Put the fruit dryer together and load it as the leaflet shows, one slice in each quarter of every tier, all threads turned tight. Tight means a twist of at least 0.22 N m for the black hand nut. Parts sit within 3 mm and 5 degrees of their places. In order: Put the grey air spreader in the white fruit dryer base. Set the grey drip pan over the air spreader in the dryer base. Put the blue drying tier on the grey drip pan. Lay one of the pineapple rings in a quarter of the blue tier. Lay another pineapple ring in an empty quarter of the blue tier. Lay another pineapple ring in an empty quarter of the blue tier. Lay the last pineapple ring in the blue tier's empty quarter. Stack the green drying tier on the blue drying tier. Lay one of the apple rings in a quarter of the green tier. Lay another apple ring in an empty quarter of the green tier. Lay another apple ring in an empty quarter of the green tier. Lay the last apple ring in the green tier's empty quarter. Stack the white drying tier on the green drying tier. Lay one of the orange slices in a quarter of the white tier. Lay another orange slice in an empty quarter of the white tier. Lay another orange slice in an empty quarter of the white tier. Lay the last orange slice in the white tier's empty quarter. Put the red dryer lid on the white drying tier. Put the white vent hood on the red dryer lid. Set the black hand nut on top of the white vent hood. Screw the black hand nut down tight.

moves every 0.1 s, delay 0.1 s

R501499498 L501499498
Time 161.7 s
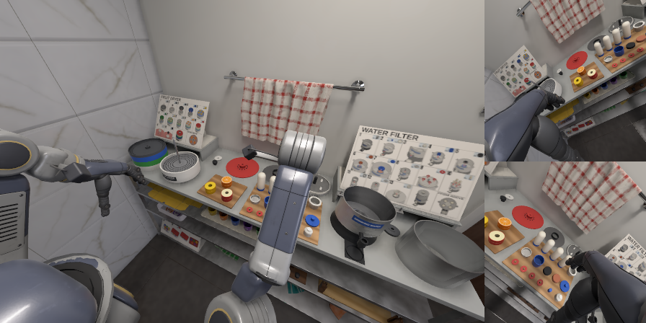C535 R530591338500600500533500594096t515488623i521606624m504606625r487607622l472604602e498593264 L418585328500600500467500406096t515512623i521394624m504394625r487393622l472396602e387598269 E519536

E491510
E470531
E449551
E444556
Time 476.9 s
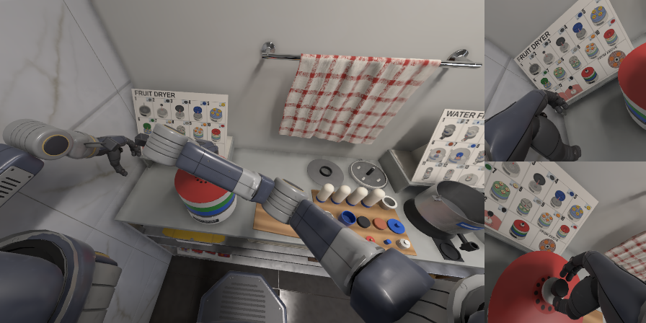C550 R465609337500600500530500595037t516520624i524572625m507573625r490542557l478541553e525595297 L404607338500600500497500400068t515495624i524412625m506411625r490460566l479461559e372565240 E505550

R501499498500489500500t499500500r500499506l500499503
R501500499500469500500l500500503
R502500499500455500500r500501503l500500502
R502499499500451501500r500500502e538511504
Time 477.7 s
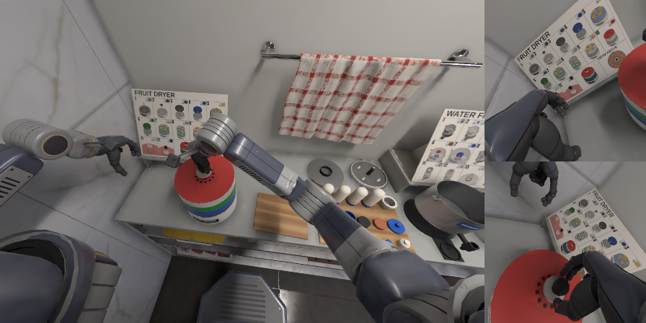C550 R465609337501600500431501572039t515519624i524574625m506574625r490540566l478540558e544601299 L404607338500600500497500400068t515495624i524412625m506411625r490460566l479461559e372565240 E505550

R501498499500450501500l501499501
R501499500499450501500
R501499500499451501500
R501499499499451501500
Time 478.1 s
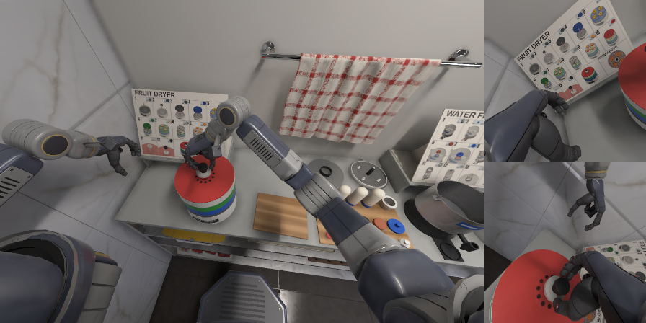C550 R465610337501600500400501505039t515519624i524574625m506574625r490540566l479539559e547597301 L404607338500600500497500400068t515495624i524412625m506411625r490460566l479461559e372565240 E505550

R500499499500451501500
R500499499500451501500
R501498498500461501500
R501498498500481501500
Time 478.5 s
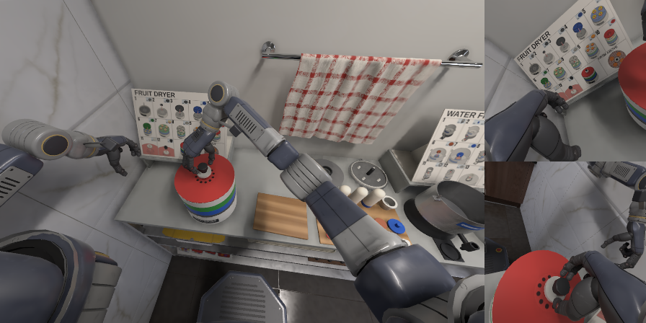C550 R465609337500600499422499437039t515519624i524574625m506574625r490540566l479539559e537584306 L404607338500600500497500400068t515495624i524412625m506411625r490460566l479461559e372565240 E505550

hold
hold
Rt500505500i500496500m500495500
hold
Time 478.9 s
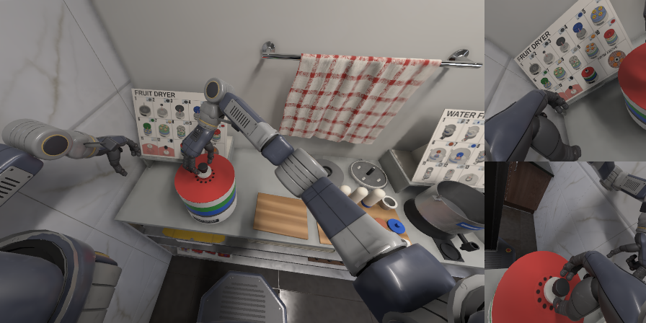C550 R465609337499600499429499430039t515520624i524574625m506574625r490540566l479539559e533579306 L404607338500600500497500400068t515495624i524412625m506411625r490460566l479461559e372565240 E505550

R501500499501500499500i500496500m500495500
Rt500503500i500496500m500495500
R501500498500500500500t500503500i500496500m499500500
Rt500503500i500501500m500501500
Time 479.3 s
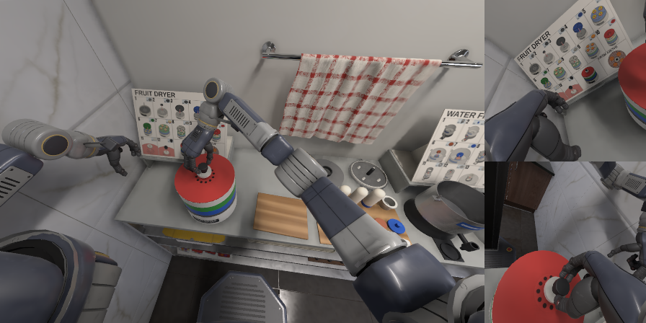C550 R465609337500600500429500430029t515525624i524569625m507569626r490540566l479539559e533579307 L404607338500600500497500400068t515495624i524412625m506411625r490460566l479461559e373565240 E505550

Rt500501500i500499500m500498500
Rt501505499i500497499m500495499r500500499l500500499
Rt501509498i499494499m500493498r500500497l500500497
Rt501510498i499494499l501500497
Rt501511498i499494499m500493498r500500497
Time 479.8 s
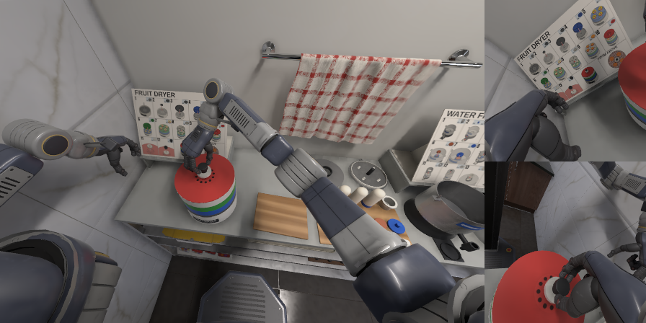C550 R465609337500600499429500430027t515526624i524568625m506568625r490540565l479539558e533579306 L404607338500600500497500400068t515495624i524412625m506411625r490460566l479461559e372565240 E505550

Rr500500497l501501498
Rl500500498
Rr500500497l500500498
Rr500500497l500500498
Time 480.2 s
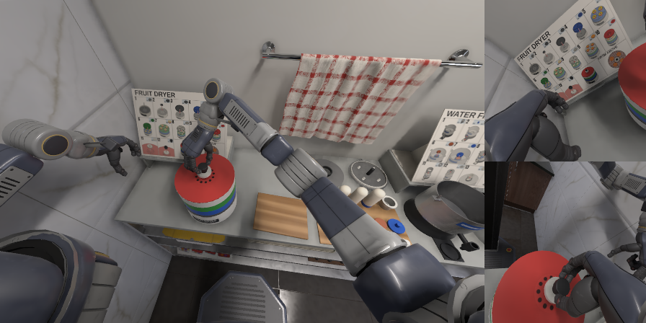C550 R465609337500600500429500430026t515526624i524568625m506568625r490540561l479540555e533579306 L404607338500600500497500400068t515495624i524412625m506411625r490460566l479461559e372565240 E505550

R502499499500509500500
R502500499500528500500r500501497l500501498e525523498
R502500499501543500500
R502500499501548500500
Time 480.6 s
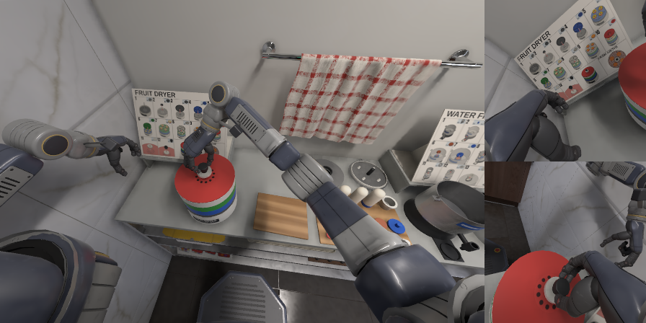C550 R465609337500600500412500453026t515526624i524568625m507568625r490541558l479540552e538584306 L405607338500600500497500400068t515495624i524412625m506411625r490460566l479461559e373565240 E505550

R501500499500549500500r499501499l500501499
R501500499500550500500
R501500499500550500500
R501500499500550501500r500502499
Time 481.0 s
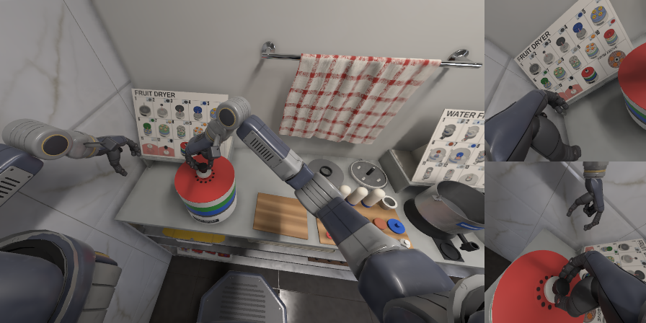C550 R465609337500600500403500525026t515526624i524568625m507568626r490542556l478541551e548597302 L404607338500600500497500400068t515495624i524412625m506411625r490460566l479461559e372565240 E505550

R501500499500550500500
R501500500500550500500e484499499
R501499500501550500500
R501499500501550500500
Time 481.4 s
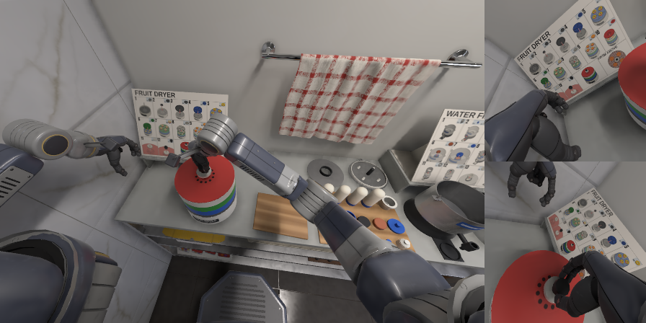C550 R465609337500600500447500585026t515526624i524568625m507567625r490543556l478541551e545600299 L404607338500600500497500400068t515495624i524412625m506411625r490460566l479461559e372565240 E505550

R501500500500550500500
R502499500500550500500
R502499500500542499500t501507498i500497499m500497499e466485497
R502499499501522499500t500501500i500499500m500499500
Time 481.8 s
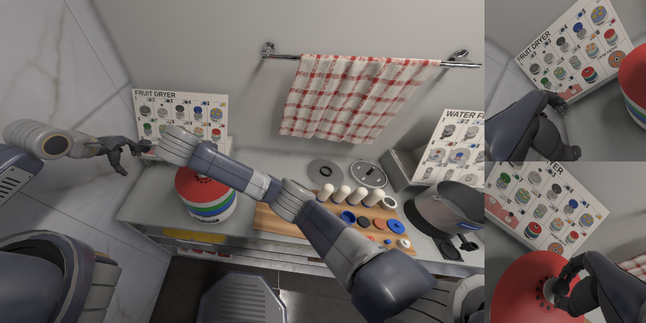C550 R465609337500600500519500598026t515526625i524567625m507567625r490543556l478541551e530597298 L404607338500600500497500400068t515495624i524412625m506411625r490460566l479461559e373565240 E505550

R502499499501506500500t500499500i500502500m500502500
Rt500498500i500503500m500503500
Rt500497500i500505500m500504500
Rt500496500i500505500m500506500r500499501l500499501
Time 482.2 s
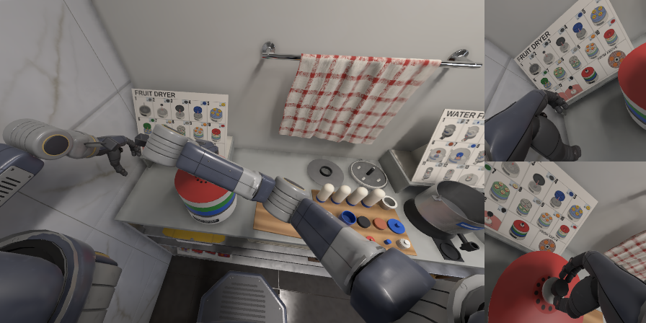C550 R465609337500600501530499595032t515522625i524569625m507569626r490543556l478541551e525594298 L405607338500600500497500400068t515495624i524412625m506411625r490460566l479461559e372565240 E505550

Rm500504500r500499502l500499504
Rt500498500r500498506l500499503
Rr500499504l501499506
Rt500501500r500499507
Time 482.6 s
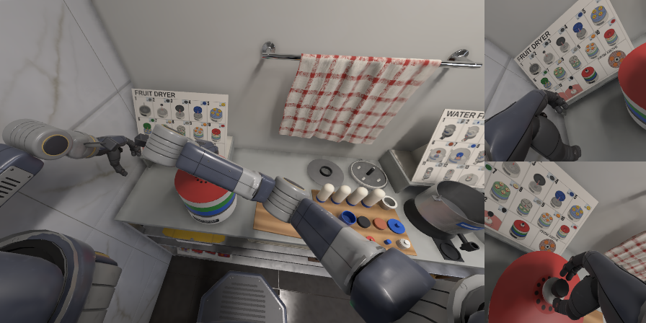C550 R465609337500600501530499595039t515519625i524573625m507574626r490541560l478540554e526594298 L404607338500600500497500400068t515495624i524412625m506411625r490460566l479461559e373565240 E505550

R501500499500493500500r500499505l501499504
R501500499500474500500r500499503l500500502
R501500499500459500500r500500502l500500501
R502499499500453500500r500500501e537510504
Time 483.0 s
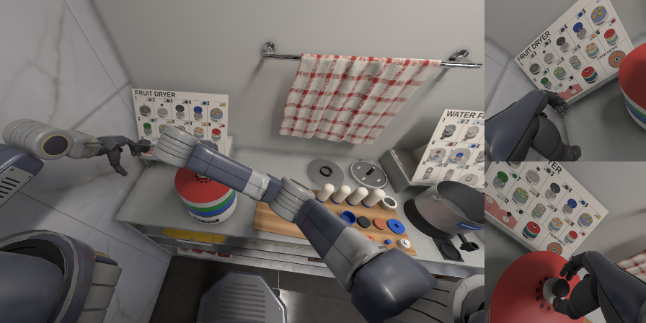C550 R465610337500600500504499600039t515520625i524573625m507574626r490540565l478539559e530596298 L405607338500600500497500400068t515495624i524412625m506411625r490460566l479461559e373565240 E505550

R502499498499452500500
R501499498499453501500
R500499499500453501500
R501499499500453501500
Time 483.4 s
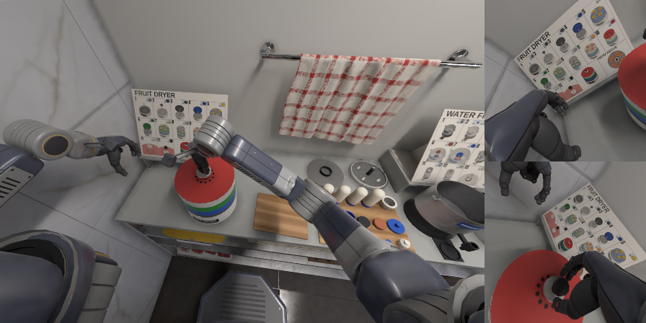C550 R465610337501600500437500578038t515520625i524573625m507574626r490540566l478539559e544600299 L404607338500600500497500400068t515495624i524412625m506411625r490460566l479461559e372565240 E505550

R501499499500453501500
R501499499500452501500
R501499500499452501500
R501499500499453500500
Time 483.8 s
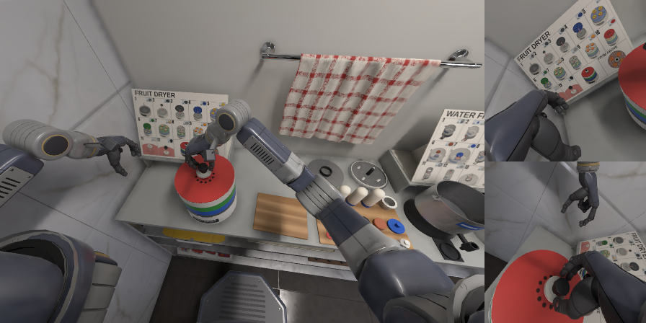C550 R465610337500600500401500517038t515520625i524573625m507574626r490540566l478539559e549598301 L404607338500600500497500400068t515495624i524412625m506411625r490460566l479461559e372565240 E505550

R501499499500453501500
R501499498500453501500
R501499498500460501500
R501498498500478501500
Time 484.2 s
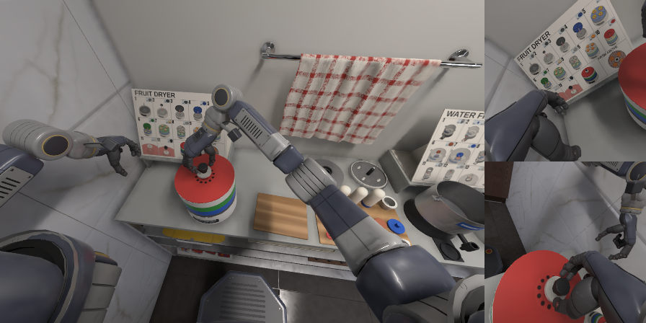C550 R465610337500600500414500449038t515520625i524573625m507574626r490540566l478539559e540587305 L404607338500600500497500400068t515495624i524412625m506411625r490460566l479461559e372565240 E505550

hold
R502500499
Rt500506500i500495500m500494500
hold
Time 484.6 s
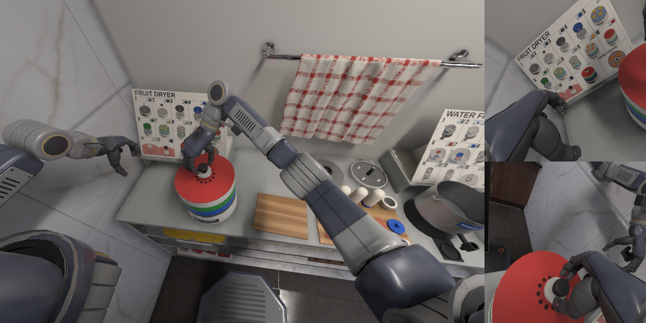C550 R465609337499600499421499439038t515520625i524573625m507574626r490540566l478539559e536583306 L404607338500600500497500400068t515495624i524412625m506411625r490460566l479461559e372565240 E505550

Rt500506500i500495500m500494500
Rt500504499i500495500m500499499
Rt500504499i499499500m500498499
Rt500509497i499498499m499496498r500500497l501500498
Rt500508498
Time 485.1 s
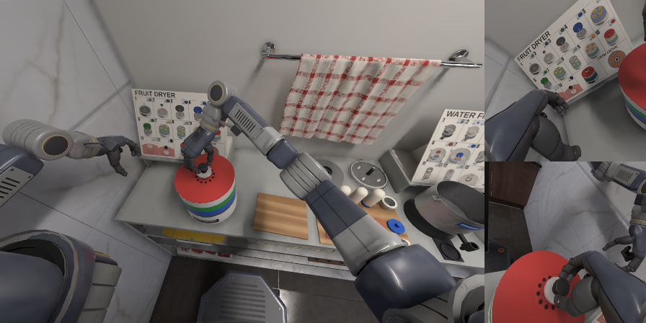C550 R465610337499600499421499439028t515525625i524568626m507569625r490540566l478539559e536583306 L404607338500600500497500400068t515495624i524412625m506411625r490460566l479461559e373565240 E505550

Rt500508498i500496499m500495499r500500497l501500497
R501499499500508500500r500500497
R501499499501526499500r500500497l500500498e521517498
R501500499501541499500r500500497l500500498
